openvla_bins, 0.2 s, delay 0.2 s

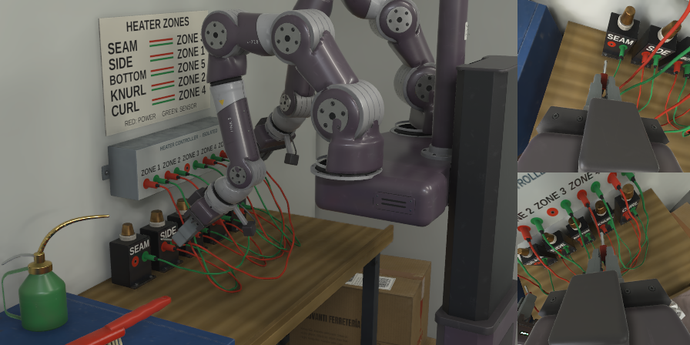R -11 -28 1749, -43 55 71, 77 -18 61, 12. L -163 138 1556, -62 62 48, 43 -24 87, 12. Base. Camera 680, -1 -97 -26

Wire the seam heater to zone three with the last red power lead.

104 131 129 127 109 124 0 115 142 141 127 130 129 1 128 128 128
